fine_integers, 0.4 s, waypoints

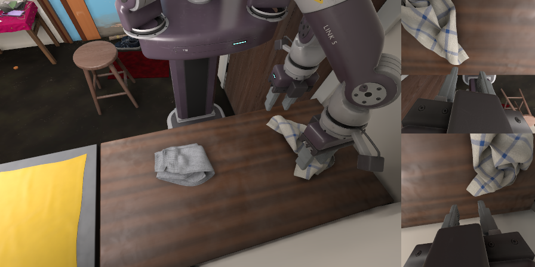R 524 130 224, 16 3 -99, -4 100 2, 40. L 346 129 223, 0 0 -100, -19 -98 0, 42. Base. Camera 626 -180 643, -49 14 -86, 25 97 2
52419,12978,22399,-503,29787,357,4028,34645,12865,22346,31239,-2916,-15,4152,0,0,0

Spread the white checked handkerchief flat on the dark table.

52835,13698,20192,-801,29867,408,4028,34594,13413,20399,31313,-2640,-32,4152,4,0,1
